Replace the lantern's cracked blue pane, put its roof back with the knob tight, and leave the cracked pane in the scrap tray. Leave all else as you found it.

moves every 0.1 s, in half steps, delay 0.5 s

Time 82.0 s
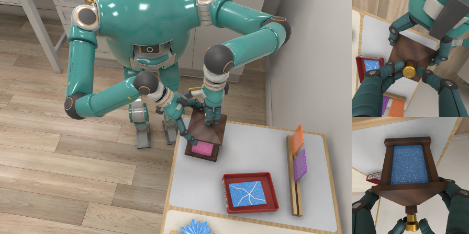C555 R521699376570570483525499597110t500434645i512560647m488563647e419699395 L528683375500600500479500598025t500521645i512479646m488479647e580644425

L502500499498380501500
L502500499500380500500e496482505
L499500498500378500500
L499498498500378500500
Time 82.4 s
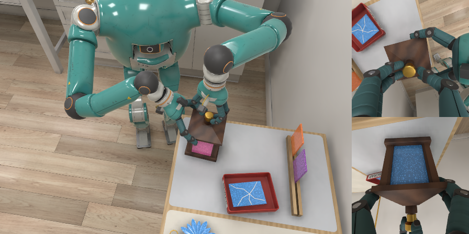C555 R521699376570570483525499597110t500434645i512560647m488563647e419699395 L527683375500600500411500545026t500522645i512479646m488479646e580641426

L502500499498378501500
L502500499498378501500e500484509
L503500501501380502500
L501500502501380502500
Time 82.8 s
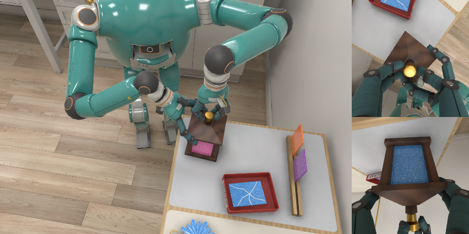C555 R521699376570570483525499597110t500434645i512560647m488563647e419699395 L528683374500600500414500448028t500523645i512478646m488478646e579637427

L502500499500378500500e498484508
L502500499498378501500
L501498502498378501500
L501500502500378500500e496480509
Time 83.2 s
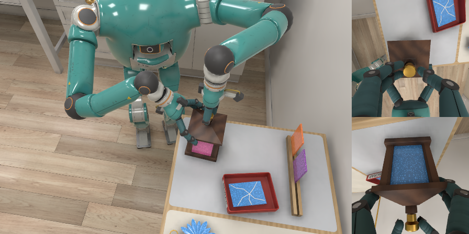C555 R521699376570570483525499597110t500434645i512560647m488563647e419699395 L528683374500600500487500401028t500523645i512478646m488478646e579634429

L501500502501378502500
L501500502499380503500
L501500502498380501500
L499500503500386500500e490480508
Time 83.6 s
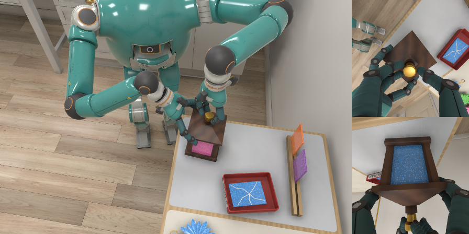C555 R521699376570570483525499597110t500434645i512560647m488563647e419699395 L528683374500600500561500420028t500523645i512478646m488478646e578631430

L498500501500428500500
L500498500500474500500
hold
L500500500
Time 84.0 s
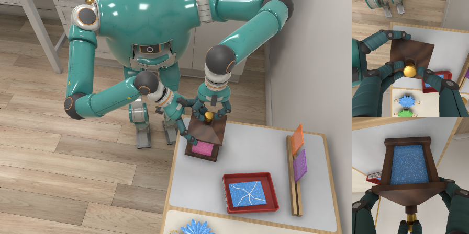C555 R521699376570570483525499597110t500434645i512560647m488563647e419699395 L528683375500600500600500509028t500523645i512478646m488478646e577627432

Lt500496500i500504500m500504500
Lm500505500
L499500498501504502500t500496500i500505500
L499500498501516502500t500496500i500505500m500505500
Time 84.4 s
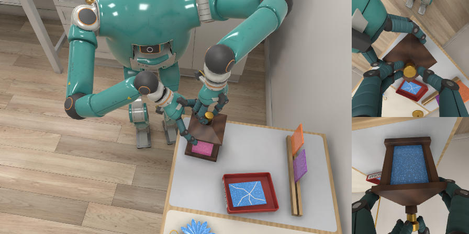C555 R521699376570570483525499597110t500434645i512560647m488563647e419699395 L528683375500600500587500550028t500523645i512478646m488478646e576625432

L500500500500532500500t500499500i500501500m500501500
L500500500500566500500t500495498i500503499m500503499
L502502499500600500500t500491496i500506497m500506497
L501502497500616500500t500487495i500509497m500509497e505516493
L499500498499620498500t500488496i500508497
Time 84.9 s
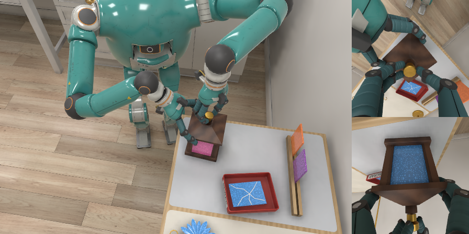C555 R521699376570570483525499597110t500434645i512560647m488563647e419699395 L528683375500600500588500548022t500520646i512482647m488481647e576626432

L497500499499620498500
L499500498500620500500
L499500498500620500500e501512493
L497500499499620498500
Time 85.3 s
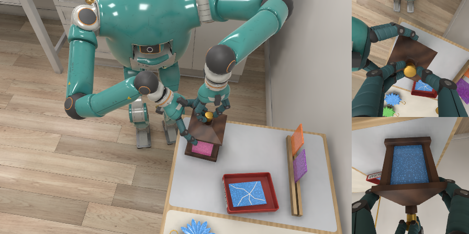C555 R521699376570570483525499597110t500434645i512560647m488563647e419699395 L528683375499600500600501494019t500519645i512483646m488482646e578629431

L497500499499620498500
L497500499500620500500
L496502500500620500500
L496502502499618498500e500508496
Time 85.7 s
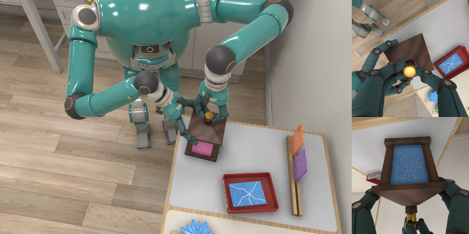C555 R521699376570570483525499597110t500434645i512560647m488563647e419699395 L528683374499600500559501419019t500519645i512483646m488483646e579632429

L496500502499620498500
L496502502499620498500
L499502503502620499500
L499502503502620499500
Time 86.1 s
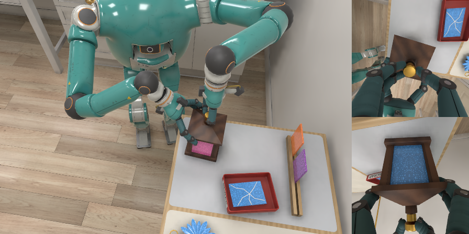C555 R521699376570570483525499597110t500434645i512560647m488563647e419699395 L528683374499600500475500403019t500519645i512483646m488482646e579636428

L499502503500618500500
L499502503500620500500e504510498
L499502503500620500500
L501502502499620498500
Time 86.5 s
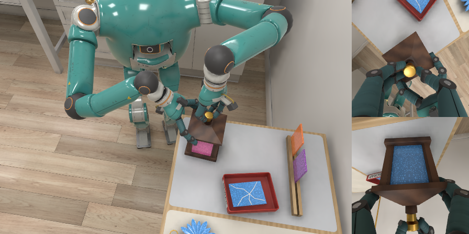C555 R521699376570570483525499597110t500434645i512560647m488563647e419699395 L528683374500600500409500458019t500518645i512483646m488482646e579638427

L501502502499620498500
L501502502502620499500
L503502501502618499500e501510497
L503502501500620500500
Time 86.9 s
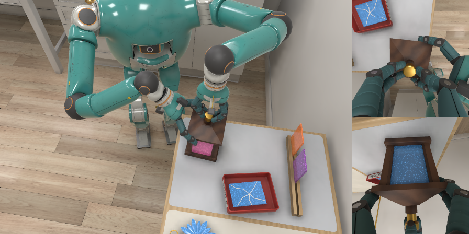C555 R521699376570570483525499597110t500434645i512560647m488563647e419699395 L527683375500600500410500543019t500518645i512483646m488482646e580641426

L503502501500620500500
Rt500534502i500478502m500472502 L502502499502612499500
L500502500500570500500
L500502500500526500500
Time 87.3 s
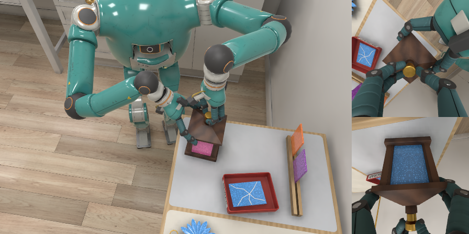C555 R521699376570570483525499597110t500434645i512560647m488563647e419699395 L528683375500600500476500597019t500518645i512483646m488482646e580644425

hold
hold
L500502500500494500500t500492497i500506498m500507498
L500502500499484498500t500497499i500502499m500502499e499490503
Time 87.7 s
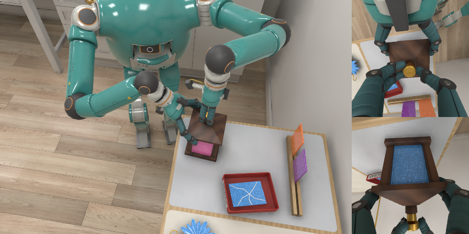C555 R521699376570570483525499597110t500434645i512560647m488563647e419699395 L528683375500600500555500584019t500518645i512483646m488482646e580647424

L499502498500444500500t500501500i500499500m500499500
L499502498500402500500t500502500i500498500m500498500
L499500498500380500500t500503500i500497500m500497500
L498500501500376500500e501486506
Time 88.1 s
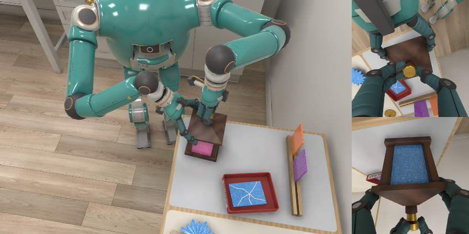C555 R521699376570570483525499597110t500434645i512560646m488563647e419699395 L528683375500600500558500581019t500518645i512483646m488482646e580647424

L498500501498378501500
L499500498498378501500i500499500
L499498498498378501500t500501500i500499500
L499498498500378500500e499484507
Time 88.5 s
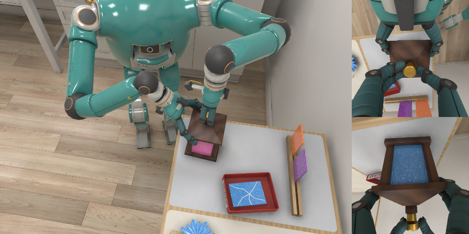C555 R521699376570570483525499597110t500434645i512560646m488563647e419699395 L528683375500600500513500599023t500521645i512481646m488480647e580645425

L499500498500378500500
L501500497498380501500
L501500497498378501500e498484505
L502500499498378501500
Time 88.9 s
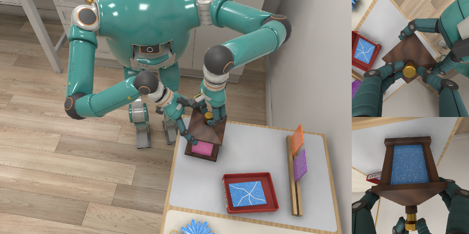C555 R521699376570570483525499597110t500434645i512560646m488563647e419699395 L528683375500600500430500572026t500522645i512479646m488478647e580642425

L500500500500378500500
L502500499501378502500
L501498497498380501500e498482508
L502500499498380501500
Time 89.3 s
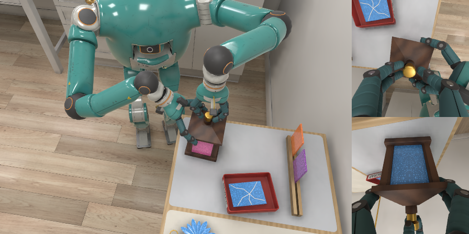C555 R521699376570570483525499597110t500434645i512560646m488563647e419699395 L528683374500600500400500491027t500523645i512479646m488478647e579639426

L501500502500378500500
L501500502501378502500
L502500499498378501500e498480508
L502500499500378500500
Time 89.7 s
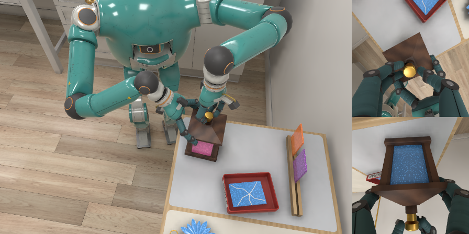C555 R521699376570570483525499597110t500435645i512560646m488563647e419699395 L528683374500600500445500416027t500523645i512479646m488478647e579636428

L501498502500380500500
L501500502500380500500
L501500502498378501500e497480511
L501500502498378501500
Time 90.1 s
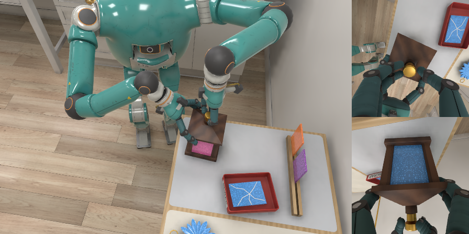C555 R521699376570570483525499597110t500435645i512560646m488563647e419699395 L528683374500600500520500402027t500523645i512479646m488478647e579634429

L501498502498378501500
L498500501499386503500
L498500501501428502500
hold
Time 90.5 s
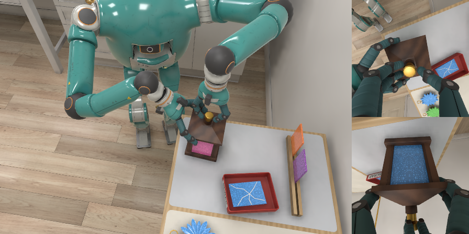C555 R521699376570570483525499597110t500434645i512560646m488563647e419699395 L528683374500600500594500465027t500523645i512479646m488478647e578629431

L500500500500496500500
hold
hold
L500500500500502500500t500496500i500503500m500504500
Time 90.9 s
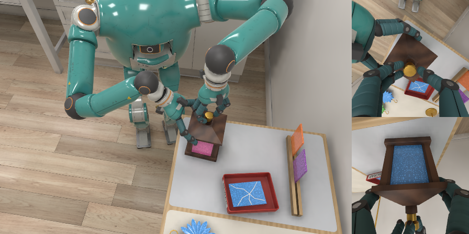C555 R521699376570570483525499597110t500434645i512560646m488563647e419699395 L528683375500600500589500546027t500523645i512479646m488478647e577626432

L500500500500504500500i500504500m500505500
L500498500499516498500t500496500m500505500
L500498500499532498500t500501500i500504500m500505500e498498501
L500500500500568500500t500498499i500501499m500502499
L500500500502600499500t500493497i500504498m500504498
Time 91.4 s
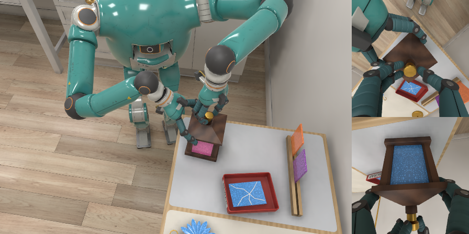C555 R521699376570570483525499597110t500435645i512560646m488563647e419699395 L528683375500600500587500550027t500523645i512479646m488478647e577626432

L502502499502616499500t500490497i500505498m500505498
L501502497502620499500
L499500498500620500500t500493498e503512494
L499500498499618498500
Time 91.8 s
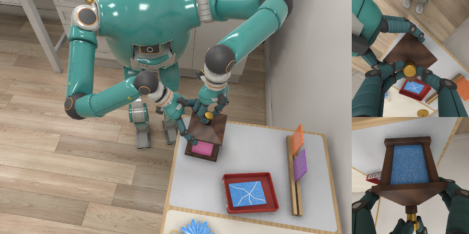C555 R521699376570570483525499597110t500435645i512560646m488563647e419699395 L528683375501600500592500539022t500520646i512481647m488482647e577626432

L499502498499618498500m500506498
L500502500502620499500
L500502500502620499500
L498502501502618499500t500493497i500506498e503512496
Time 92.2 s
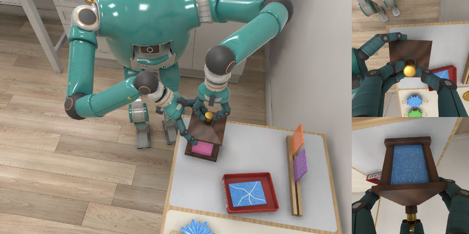C555 R521699376570570483525499597110t500435645i512560646m488563647e419699395 L528683374500600500587500451019t500519645i512482646m488483646e578631430

L498502501499620498500t500492497
L498502501499620498500t500491497i500507498m500507498
L500502500502620499500
L498502501502620499500t500490497i500508498m500508498
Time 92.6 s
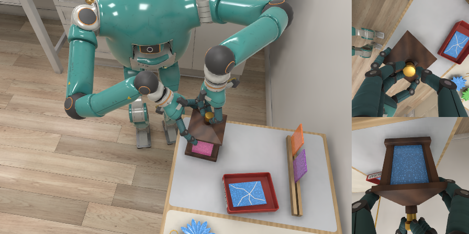C555 R521699376570570483525499597110t500435645i512560646m488563647e419699395 L528683374500600500529500404019t500519645i512482646m488483646e579633429

L498502501500620500500e504510498
L500502500500620500500m500508497
L501502502500620500500
L501502502500620500500
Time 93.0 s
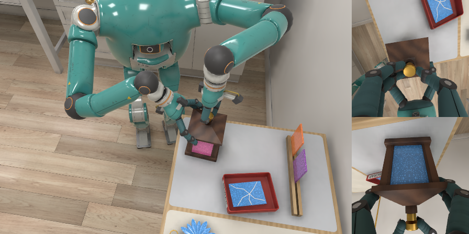C555 R521699376570570483525499597110t500434645i512560646m488563647e419699395 L528683374500600500436500423019t500519645i512482646m488483646e579637427

L500502500502620499500
L500502500501620497500e498506496
L500502500500620500500
L501502502500618500500
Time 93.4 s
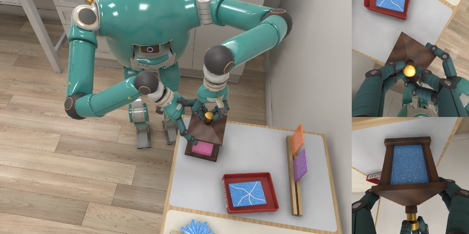C555 R521699376570570483525499597110t500434645i512560646m488563647e419699395 L528683375500600500401500490019t500518645i512482646m488483646e579639426

L500502500502620499500
L500502500502622499500
L502502499500620500500
L500502500500610500500e502506499
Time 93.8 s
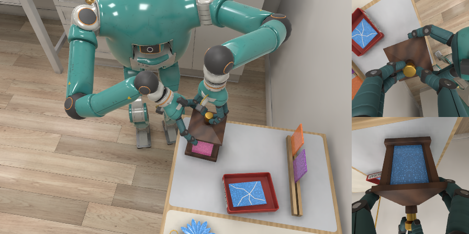C555 R521699376570570483525499597110t500434645i512560646m488563647e419699395 L528683375501600500437500578019t500518645i512482646m488483646e580642425

L500502500500570500500
L500502500500526500500
hold
hold
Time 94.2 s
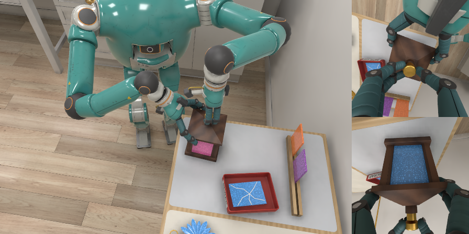C555 R521699376570570483525499597110t500434645i512560646m488563647e419699395 L528683375500600500520500598019t500518645i512482646m488483646e580646424

L498502501502496499500t500493497i500506498m500506498
L498502501502484499500t500497499i500502499m500502499
L498502501500444500500t500501500i500499500m500499500
L498502501500402500500t500502500i500498500m500498500e499478507
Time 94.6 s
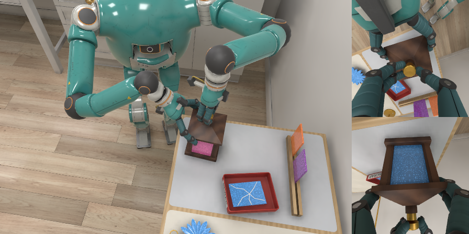C555 R521699376570570483525499597110t500434645i512560646m488563647e419699395 L528683375500600500558500581019t500518645i512482646m488483646e580646424

L497502499500382500500t500503500i500497500m500498500e501468513
L497500499498378501500
L498498501498378501500t500501500i500499500
L500498500498378501500e498482505
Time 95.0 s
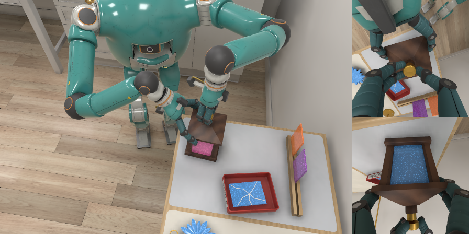C555 R521699376570570483525499597110t500434645i512560646m488563647e419699395 L528683375500600500555500584019t500519645i512482646m488483646e580646424

L499498498500378500500
L499500498500378500500m500499500
L499500498500378500500i500499500
L499500498498380501500t500501500e497482506
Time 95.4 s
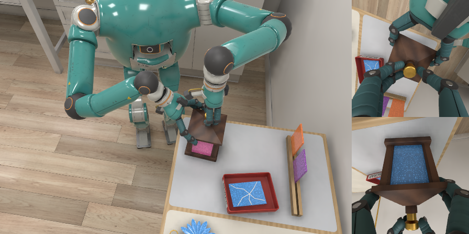C555 R521699376570570483525499597110t500434645i512560646m488563647e419699395 L528683375500600500468500595025t500522645i512479646m488480646e580641426

L499500498498380501500m500499500
L500500500500378500500
L502500499500378500500
L501500497498378501500e495478507
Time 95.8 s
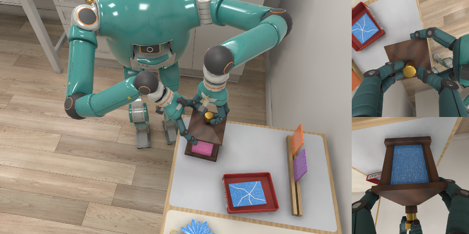C555 R521699376570570483525499597110t500434645i512560646m488563647e419699395 L527683375500600500410500544025t500522645i512479646m488480646e579638427

L502498499498380501500
L502498499500378500500
L502500499500378500500
L502500499500380500500
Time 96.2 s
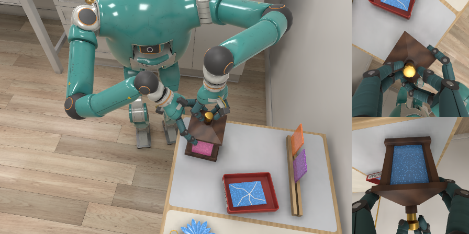C555 R521699376570570483525499597110t500435645i512560646m488563647e419699395 L527683374500600500409500458027t500523645i512478646m488479646e579635428

L501500502498378501500
L501500502498380501500
L501500502500380500500
L501500502500378500500
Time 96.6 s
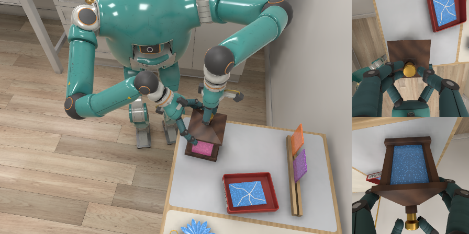C555 R521699376570570483525499597110t500435645i512560646m488563647e419699395 L528683374500600500487500401027t500523645i512478646m488478646e578631429

L501500502498378501500
L501500502498378501500e492476511
L501500502498378501500
L498498501500386500500
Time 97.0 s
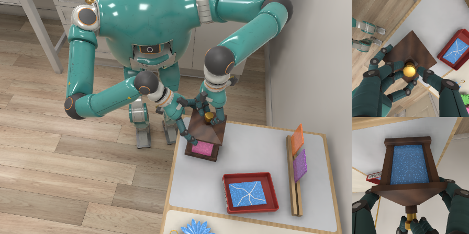C555 R521699376570570483525499597110t500434645i512560646m488563647e419699395 L528683374500600500569500428027t500523645i512478646m488478646e577628431

L498500501501430502500
L500500500500474500500
hold
L500500500500500500500
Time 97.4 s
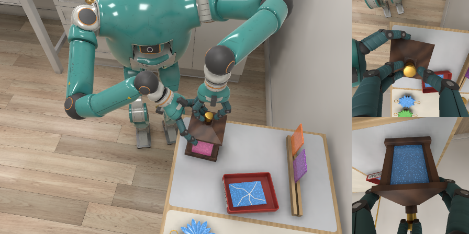C555 R521699376570570483525499597110t500434645i512560646m488563647e419699395 L528683375500600500600500498027t500523645i512478646m488478646e576625432

L500500500t500497500i500503500m500504500
Lt500496500
L500498500498504501500i500504500m500504500
L500498500500516500500t500499500i500504500m500505500
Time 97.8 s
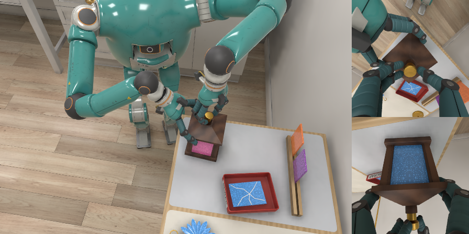C555 R521699376570570483525499597110t500434645i512560646m488563647e419699395 L528683375501600500586499550027t500523645i512478646m488478646e575623433

L500500500500532500500t500501500
L499500498500564500500t500495499m500503499
L502500499500592500500t500482493i500511496m500511495
L502502499502606499500t500472487i500519492m500518492
L500502500502608499500t500470484i500523490m500522490e503512494
